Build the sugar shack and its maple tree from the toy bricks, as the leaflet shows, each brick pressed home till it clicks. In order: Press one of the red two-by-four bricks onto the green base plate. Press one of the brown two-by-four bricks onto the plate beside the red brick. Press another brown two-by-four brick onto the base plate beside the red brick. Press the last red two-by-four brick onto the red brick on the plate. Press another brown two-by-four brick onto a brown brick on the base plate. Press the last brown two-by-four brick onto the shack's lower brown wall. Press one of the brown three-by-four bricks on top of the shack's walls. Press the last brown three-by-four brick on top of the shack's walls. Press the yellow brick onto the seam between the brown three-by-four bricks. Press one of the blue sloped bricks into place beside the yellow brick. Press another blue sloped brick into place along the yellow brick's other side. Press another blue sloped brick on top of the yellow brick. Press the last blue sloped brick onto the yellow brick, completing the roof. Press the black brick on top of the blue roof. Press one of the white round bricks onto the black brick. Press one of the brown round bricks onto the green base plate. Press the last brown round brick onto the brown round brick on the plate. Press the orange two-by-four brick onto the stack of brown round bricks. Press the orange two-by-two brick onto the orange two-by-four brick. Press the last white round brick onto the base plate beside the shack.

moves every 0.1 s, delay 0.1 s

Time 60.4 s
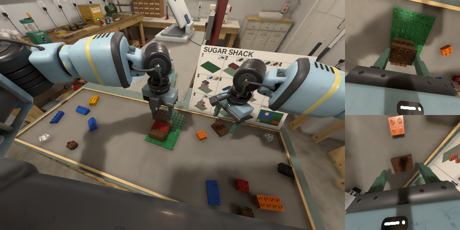C549 R555592325500600500456500590084e612537274 L490584328500600500593500462062e415527311 E510549

R501521500500501500500 L500515500
R501522500 L500515499
R500516500 L500509500
R500510500 L500505501
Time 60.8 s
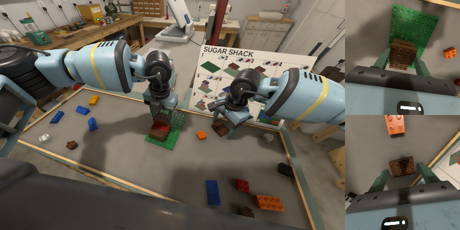C549 R555600325500600500457500590084e612540274 L490589328500600500593500463062e415529311 E510549

R500506500 L500503501
R500503500 L499501501
L498501500
L499501499
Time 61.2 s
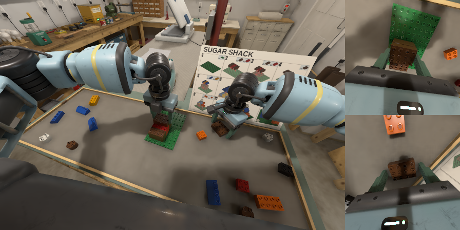C549 R555603325500600500457500590084e612542274 L490590328500600500593500463062e415530312 E510549

L500501498
L501501498
L502501499
L502501500
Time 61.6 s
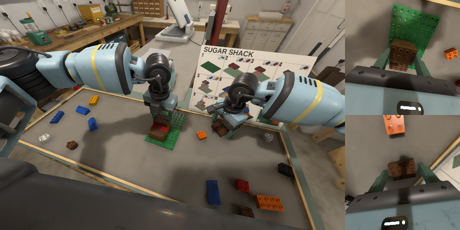C549 R555603325500600500457500590084e612542274 L490590328500600500593500463062e415530312 E510549

L501502501
L500508501
L500515501
L500518501
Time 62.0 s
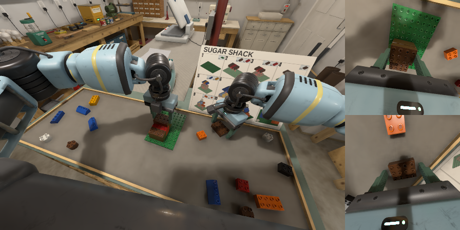C549 R555602325500600500457500590084e612542274 L490590328500600500593500463062e415530312 E510549

L500519501
hold
L500514501
L500507500499500501490
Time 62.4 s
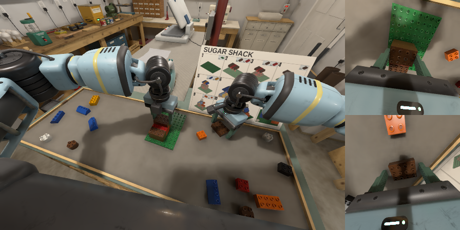C549 R556603325500600500457500590084e612542274 L490592329500600500593500463062e415531312 E510549

L500501500499500501490
L500500499500500501490
L500499499
hold
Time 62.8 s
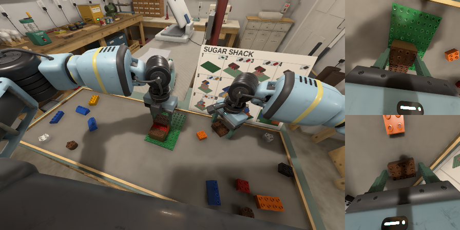C549 R555602325500600500457500590084e612542274 L490591328500600500593500463062e415531311 E510549

hold
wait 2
R500501500500500500460 L500500500500500500514
R500501500500500500460
R500500500500500500460
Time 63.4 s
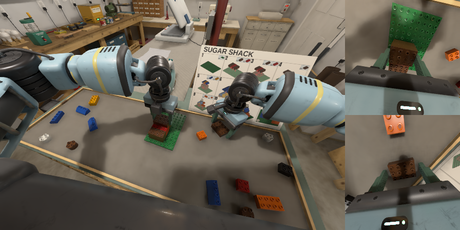C549 R555602325500600500457500590077e612542274 L490591328499600500593501463062e415531312 E510549

R500500500500500500460
R500500500500500500490
R500500500500500500490
R500496500500500500490 L500492500
R500487500 L500478500e499485498
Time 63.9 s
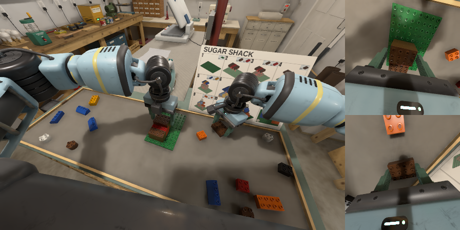C549 R555602325500600500457500590063e612542274 L490591328499600500593501463076e415531312 E510549

R494483499500498500500 L493476504500502500507
R484485497500495500500 L482487508499506500500
R472487496500491500500 L469497514499510500500
R462486495500488500500e477490516 L459499519500513500500
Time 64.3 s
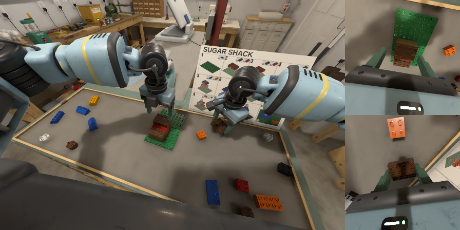C549 R552597324500600500454500589063e610539275 L486584330500600500591500459083e411527310 E510549

R456485494500486500500 L454499521500515500500
R455484494500486500500 L453500521500515500500
R456485494499486500500 L453501521500515500500
R456486494500486500500 L453501522500515500500
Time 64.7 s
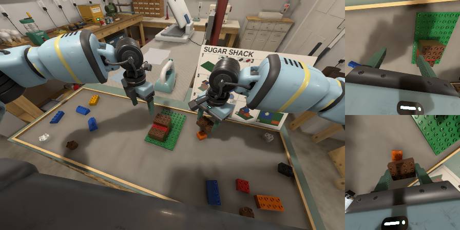C549 R534590322500600500437500577063e599535282 L467583338500600500581500441083e398529305 E510549

R456487495500486500500 L453502522500515500500
R455487494500486500500 L453503521500515500500e479502486
R455490494500486500500 L453503521500515500500e482501487
R454496494500485500500 L453503522500515501500e485501488
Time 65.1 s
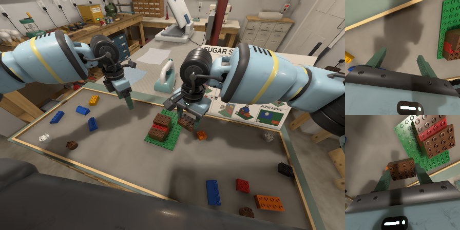C549 R514583320500600500421500562063e583532289 L446584348500600500565500424083e387530298 E510549

R455499494500486501500 L453505522500515501500
R459501494501487501500 L453506521500516500500
R467501496501489500500 L454507521500516500500
R476500497500492500500 L454507521501515500500
